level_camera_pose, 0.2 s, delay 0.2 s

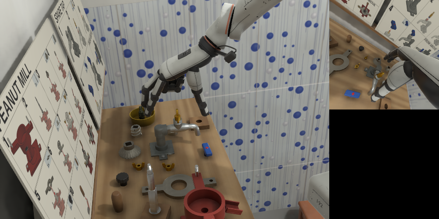R -13 540 953, -12 99 0, -99 -12 0, 136, tips 22 -16 175, 34 148 177, 9 149 178, -14 57 94, -30 56 85. Base. Camera 668, -4 49 87, 100 9 0
R497635488488599500401488500136t500500500i500500500m500500500r500500500l500500500 B500500500

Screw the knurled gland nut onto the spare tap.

R497631488488599500401488500114t500515501i500484501m500485500
